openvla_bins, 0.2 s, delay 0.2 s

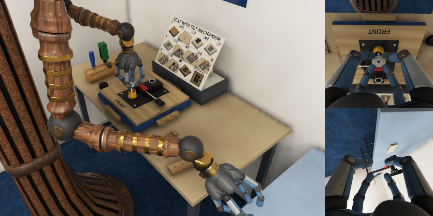R 281 324 915, 69 70 18, 70 -58 -43, 53, tips 0 -37 179, 36 0 179, 0 36 179, -37 0 179. L -165 -132 1464, 1 78 62, -99 -6 10, 36, tips 0 27 179, 27 0 179, 0 -29 179, -29 -1 179. Base. Camera 1772, -2 -78 -62

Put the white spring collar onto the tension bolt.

128 128 128 128 128 128 70 128 128 128 128 128 128 128 128 128 128 128 128 128 134 132 128 128 128 28 128 128 128 128 128 128 128 128 128 128 128 128 128 128 128
